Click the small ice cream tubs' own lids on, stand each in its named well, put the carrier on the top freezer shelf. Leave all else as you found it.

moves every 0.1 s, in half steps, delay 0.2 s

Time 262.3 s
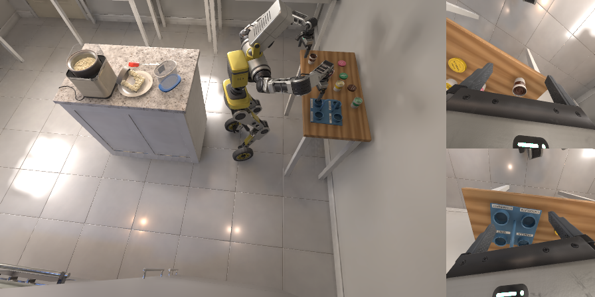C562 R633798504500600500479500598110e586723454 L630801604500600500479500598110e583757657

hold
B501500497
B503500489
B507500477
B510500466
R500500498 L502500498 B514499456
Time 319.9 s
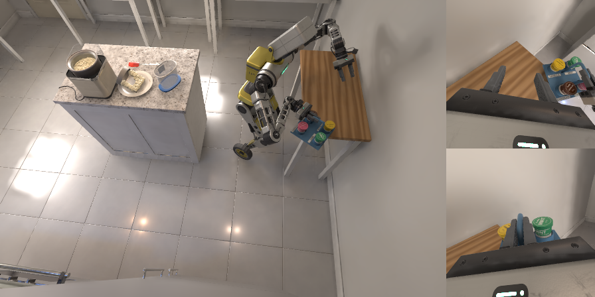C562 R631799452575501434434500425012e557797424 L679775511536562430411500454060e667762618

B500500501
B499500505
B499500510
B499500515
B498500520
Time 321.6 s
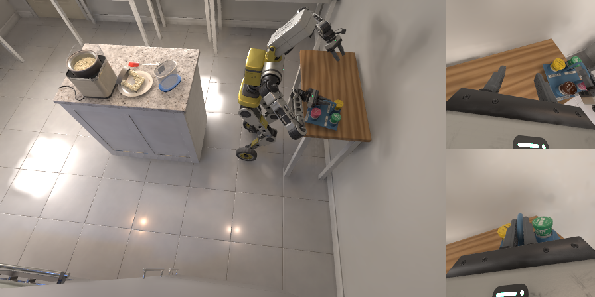C562 R657799488594500467467500406012e595797433 L679775561560562449435500424060e630762653

B493499574
B493500576
B493500579
L500500502 B493499581
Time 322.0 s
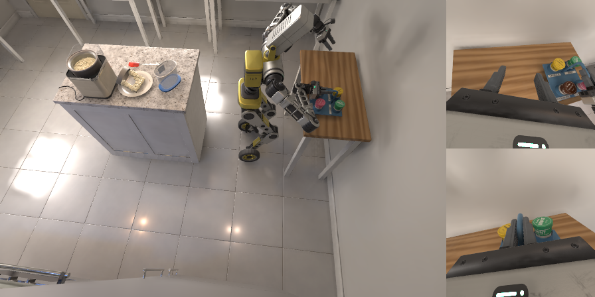C562 R664799512599500488488500401012e616797445 L670775587570562463454500411060e603762667

B493499582
B492500583
B492500584
B492499585
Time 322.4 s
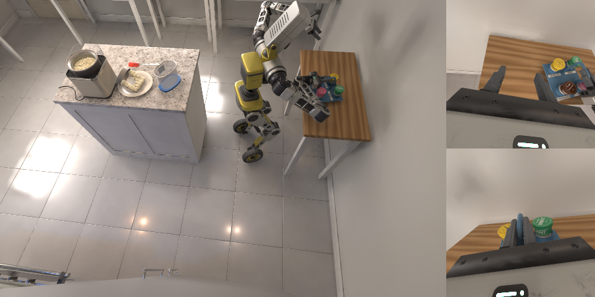C562 R666799540599500513513500401012e636797463 L653775615576562482477500403060e569762675

R498496500 B492499586
B492499586
B493499586
B493499585
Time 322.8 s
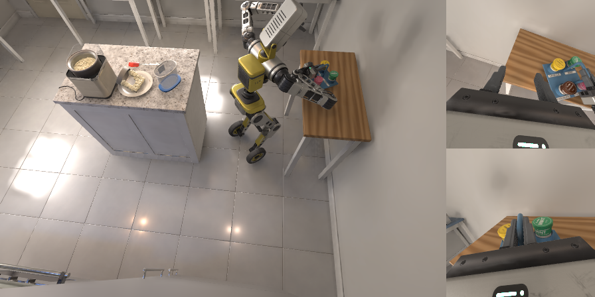C562 R661799569592500539539500408012e651797487 L629775638579562502503500400060e532762675

B492500584
B492500583
B493500581
B493499579
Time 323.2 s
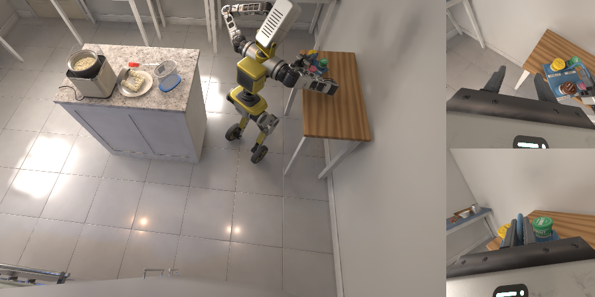C562 R648799596579500561561500421012e660797514 L599775654575562522528500404060e496762664

B493499577
R500496498500500498500 B493499575
B493500573
B494500570
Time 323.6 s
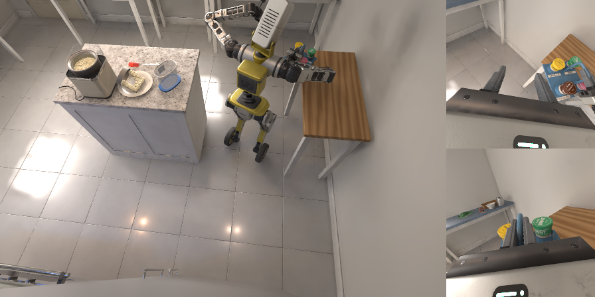C562 R633799615565500576576500435012e662797541 L573775661569562538548500412060e466762647

B494500566
B494500562
B495500559
B495499555
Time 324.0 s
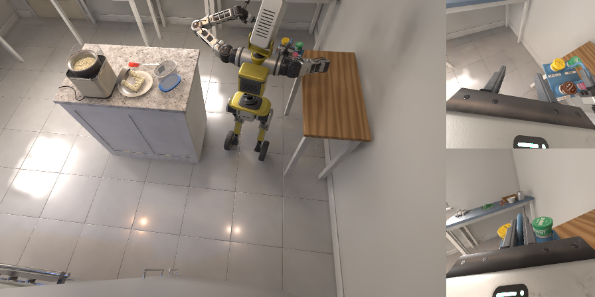C562 R611799632545500589589500455012e658797564 L542775663558562553568500426060e444762626

B495499551
B496500547
B496500542
R500496500 L500500500 B497500537
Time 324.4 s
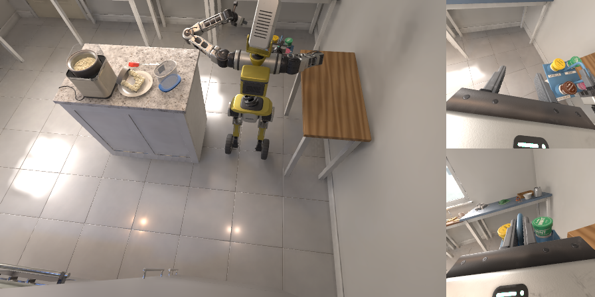C562 R595799640529500596596500471012e651797581 L521775659549562562579500438060e430762606

B497500533
B497500528
L500500500 B498500523
R502496498 B499500517
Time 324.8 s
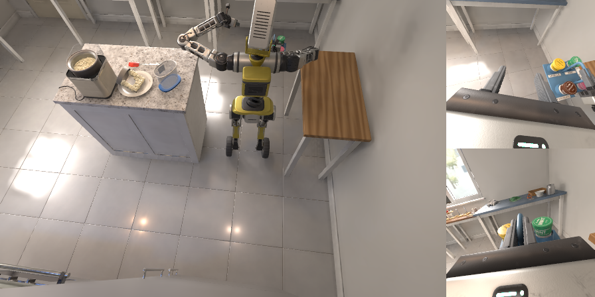C562 R583799644519500598598500481012e645797593 L508775655541562567585500447060e422762591

L502500502 B499500512
R502496500502500500500 L502500500 B499500507
R500496498
B497500498
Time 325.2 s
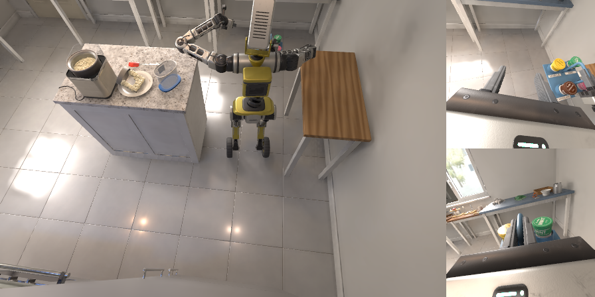C562 R578799645514500599599500486012e642797598 L502775653538562569587500451060e420762584

B493500493
B489500489
B485500485
B480500480
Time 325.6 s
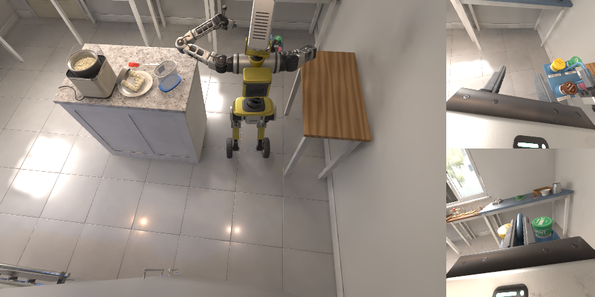C562 R578799643515500599599500485012e642797596 L503775652539562568587500451060e420762583

B476501476
R502496498 B472501472
B469501469
L502498498 B465501465
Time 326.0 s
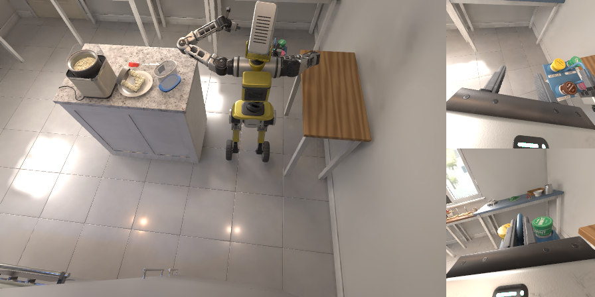C562 R584799633520500598598500480012e645797582 L510775645542562566584500446060e423762582

B461501461
R500494498 B458502457
B454502454
B451502451
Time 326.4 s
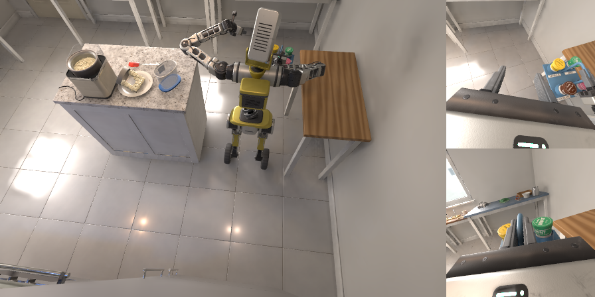C562 R594799612530500595595500470012e649797555 L521775633549562561578500437060e428762579

B448502447
L500500500 B445503444
L500500500 B442503442
B439504439
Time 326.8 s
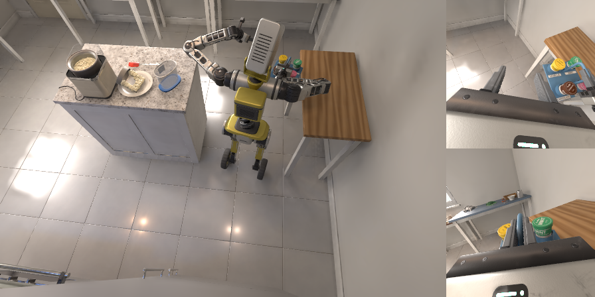C562 R604799578546500589589500454012e649797517 L536775610559562552566500425060e434762574

R500496498 B437504436
B435504434
B433504433
B431504431
